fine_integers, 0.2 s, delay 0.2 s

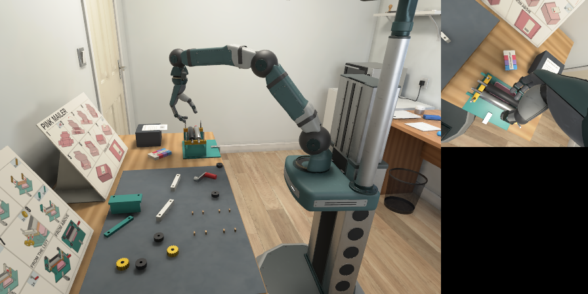R 543 -217 167, -61 5 -79, 79 -5 -62, 42, tips 15 17 125, 23 79 127, 6 68 122. Base. Camera 465 982 527, -5 -92 -39, -100 5 1
54281,-21719,16669,-18865,-17713,6031,4170,1507,1673,12503,2327,7886,12660,605,6800,12221,0,0,0

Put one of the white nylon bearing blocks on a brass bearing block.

54297,-21689,16693,-18862,-17715,6017,7172,1503,-1274,12272,1594,10550,12330,623,4339,7510,14,0,-5
